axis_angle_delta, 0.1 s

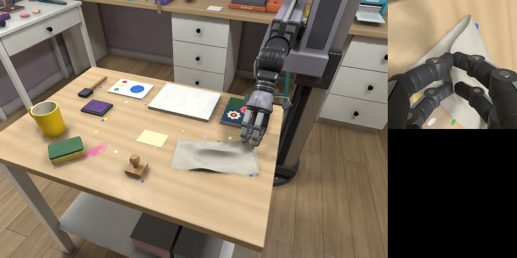R 88 722 805, 2 63 -77, 29 74 61, 0, tips 18 -4 148, 18 6 149, -18 9 148, -18 -6 148. Camera 72 1314 1340, 24 -71 -66, -94 -33 1

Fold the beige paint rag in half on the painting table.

position: 0.0 0.1 0.1; rotation: 0.88 0.47 0.05 0.5; thumb: 0.0 1.5 -0.8; index: 0.0 -2.4 -1.2; middle: 0.0 -2.2 -1.1; ring: 0.0 2.2 -1.2
